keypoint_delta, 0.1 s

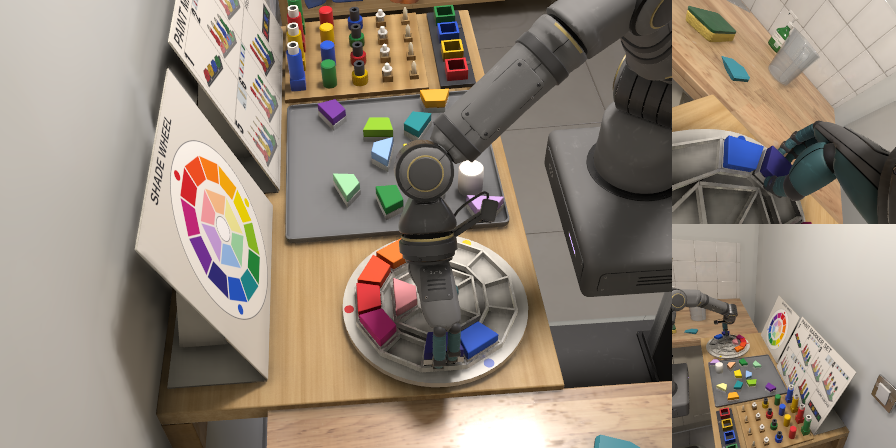R 62 819 541, 0 100 0, 3 0 -100, 26, tips 13 20 105, 18 58 106, 3 59 105. Base. Camera 865, -6 74 67, 100 8 0

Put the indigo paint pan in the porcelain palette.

R500509500500500485499500515t501514496i499490497m500496499 B500500500
